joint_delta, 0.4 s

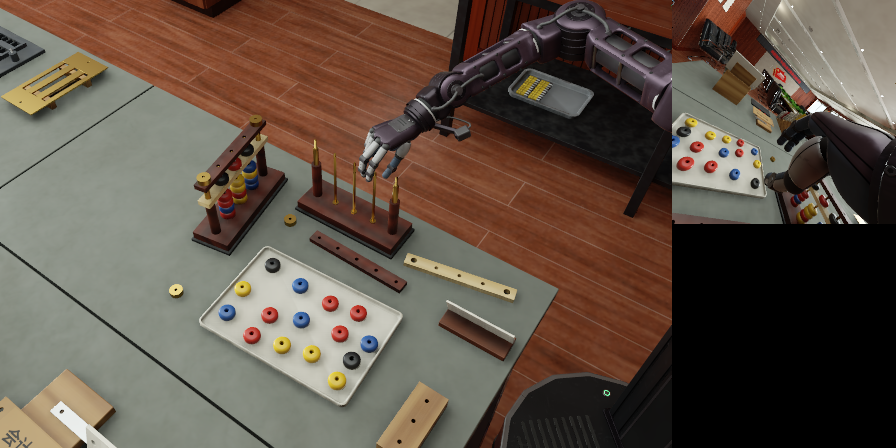R joints 94 72 -108 94 -56 13 143, 579 -285 250, 41 23 -88, 77 44 47, 38, tips 12 14 105, 20 65 105, 5 65 105, -8 34 56, -18 33 50. Torso joints 718. Base. Camera 715 544 1061, -5 -66 -75, -100 8 -1

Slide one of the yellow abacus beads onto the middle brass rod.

R499500501499502500498501t500500500i500500500m500500500r500500500l501500500 B511528476
